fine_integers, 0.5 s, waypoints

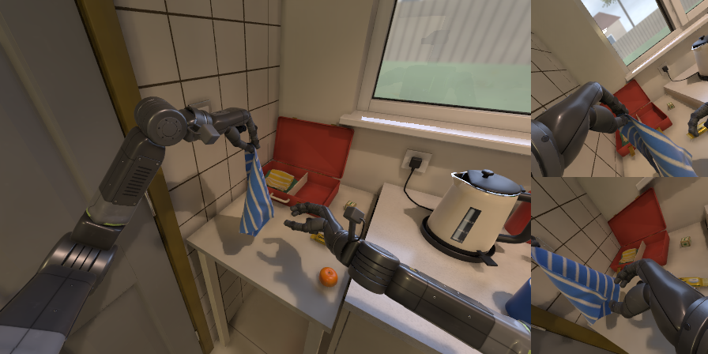R 528 59 1047, 20 94 -28, 98 -21 0, 34, tips 15 22 125, 24 71 126, 6 71 125, -10 40 66, -21 39 60. L 572 176 1223, 48 -32 -82, -72 39 -57, 0, tips 15 -36 125, 25 -50 126, 8 -49 126, -10 -43 56, -22 -42 51. Base. Head 14 30. Camera 91 22 1437, 83 21 -52, 24 -97 0
52771,5865,104739,-15879,-12843,-11965,3385,1484,2219,12461,2368,7093,12570,612,7114,12525,-977,4018,6611,-2105,3889,5952,57225,17569,122256,-13922,23927,-7836,0,1539,-3618,12533,2459,-4951,12551,830,-4910,12616,-999,-4325,5585,-2170,-4162,5102,0,0,0,2428,5291

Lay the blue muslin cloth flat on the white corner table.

52333,11218,104800,-13630,-14455,-10373,3365,1457,2158,12499,2371,7086,12572,614,7107,12529,-984,4021,6570,-2079,3886,5949,57236,17580,122249,-13926,23933,-7845,0,1697,-5791,11735,2127,-4033,12205,517,-3846,12060,-1039,-4285,5575,-2102,-4077,5172,-1,-3,4,2432,5291
